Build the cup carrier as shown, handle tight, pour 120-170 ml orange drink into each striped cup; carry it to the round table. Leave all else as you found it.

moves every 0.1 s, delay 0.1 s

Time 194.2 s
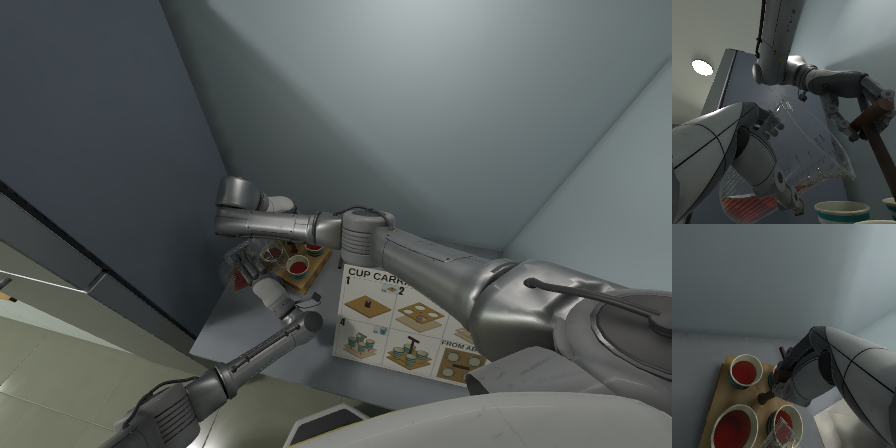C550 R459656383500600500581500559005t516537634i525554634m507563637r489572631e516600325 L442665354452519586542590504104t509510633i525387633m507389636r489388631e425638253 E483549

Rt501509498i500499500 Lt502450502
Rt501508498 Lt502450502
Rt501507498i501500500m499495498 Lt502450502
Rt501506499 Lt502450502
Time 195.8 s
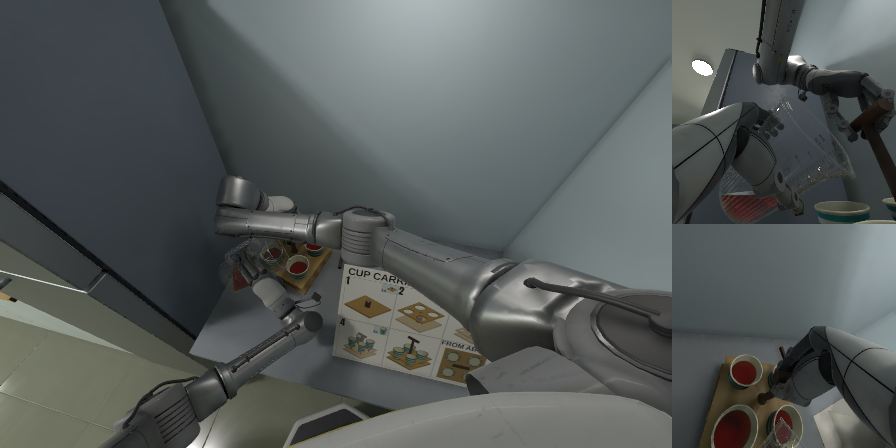C550 R459656383500600500581500559008t516536635i525556635m507563637r489572632e516599325 L442665354452519586542590504104t509510633i525387633m507389636r489388631e425638253 E483549

Lt502450502
Lt502450502
Lt502450502
Lt502450502
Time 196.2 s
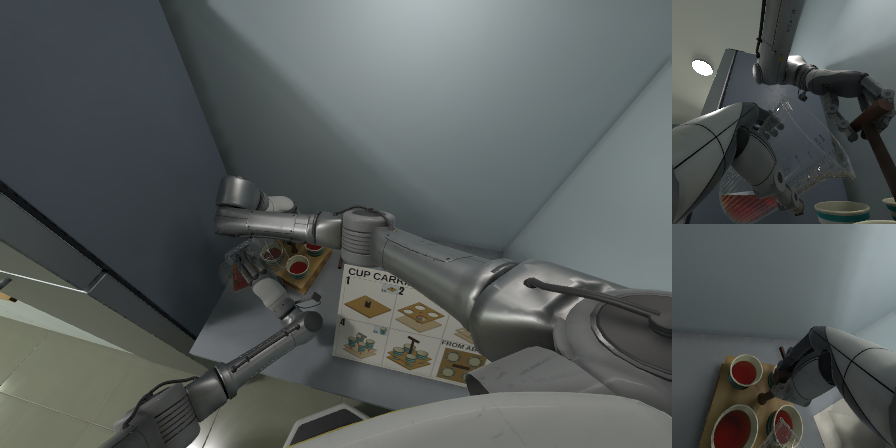C550 R459656383500600500581500559008t516536635i525556635m507563637r489572632e516599325 L442665354452519586542590504104t509510633i525387633m507389636r489388631e425638253 E483549

Lt502450502
Lt502450502
Lt502450502
Lt502450502
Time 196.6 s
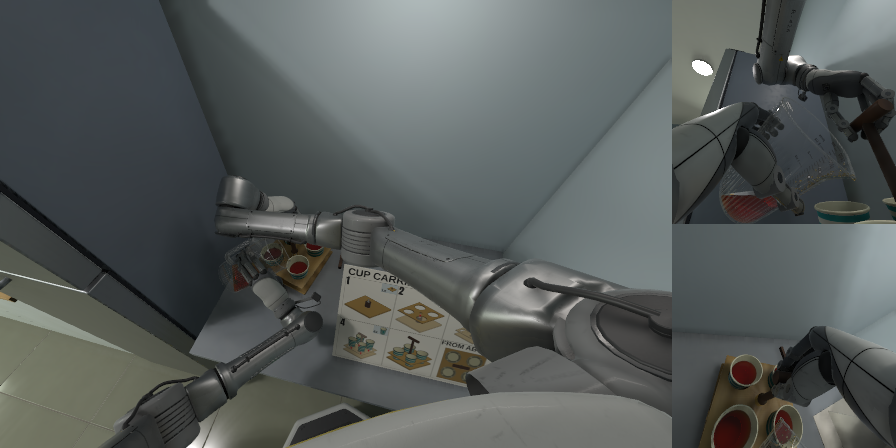C550 R459656383500600500581500559008t516536635i525556635m507563637r489572632e516599325 L442665354452519586542590504104t509510633i525387633m507389636r489388631e425638253 E483549

Lt502450502
Lt502450502
L501498498500500501500t502450502
L502496499498499505500t502450502e499497506
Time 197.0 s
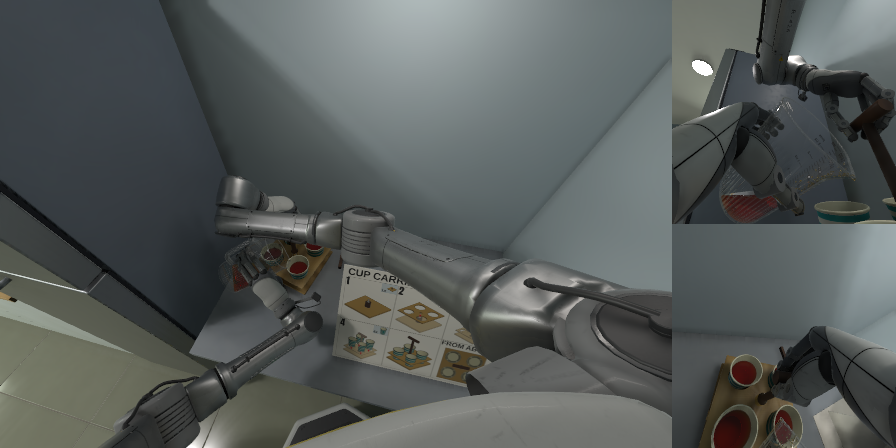C550 R459656383500600500581500559008t516536635i525556635m507563637r489572632e516599325 L442665354452519586542590504104t509510633i525387633m507389636r489388631e425638253 E483549

L503495499497499508500t502450502e498497507
L504495500497500509500t502450502
L504496500497500508500t502450502
L504497500497500507500t502450502
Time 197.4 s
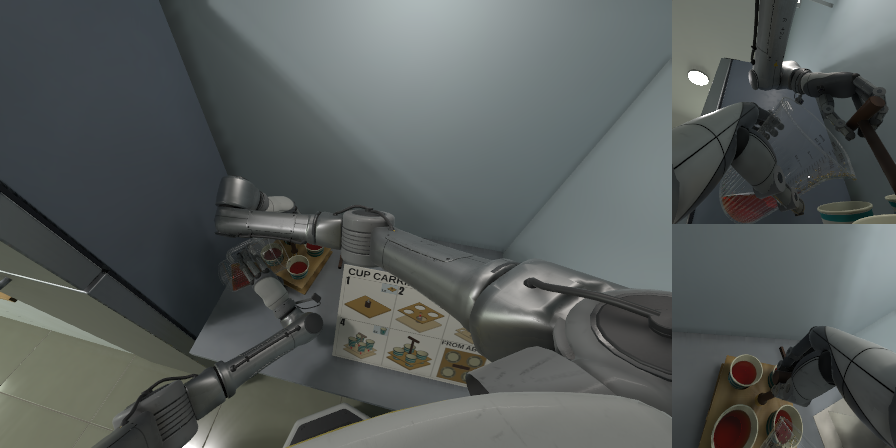C550 R459656383500600500581500559008t516536635i525556635m507563637r489572632e516599325 L443664354450517585534594501104t509510633i525387633m507389636r489388631e424637254 E483549

L504497500498500507500t502450502
L504495500498500507500t502450502
L504494499498500506500t502450502
L502496499499501504500t502450502
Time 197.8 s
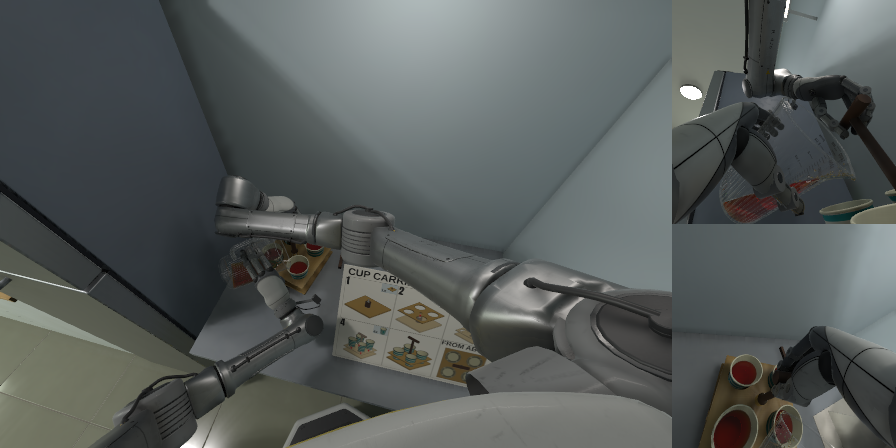C550 R459656383500600500581500559008t516536635i525556635m507563637r489572632e516599325 L444663355448515584524597498104t509510633i525387633m507389636r489388631e424637255 E483549

Lt502450502
L501498499500500501500t502450502
Lt502450502
Lt502450502
